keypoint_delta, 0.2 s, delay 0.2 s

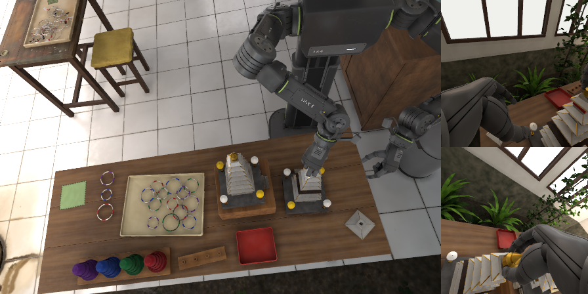R 187 949 337, 1 100 1, -55 1 -83, 23, tips 12 21 104, 20 57 105, 6 57 105, -8 34 55, -18 33 50. L 351 958 331, -64 77 -2, -3 0 100, 29, tips 12 -11 105, 12 -67 106, 6 -37 62, -8 -34 55, -18 -33 50. Base. Camera 2073, -12 90 41, 99 14 0

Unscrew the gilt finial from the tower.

R504498501496500470499499526t501513497i499495499m500495498r500500498l500500498 L502500500500499496499499505t500500500i500500500m500500499r500500500l500500499 B500500500
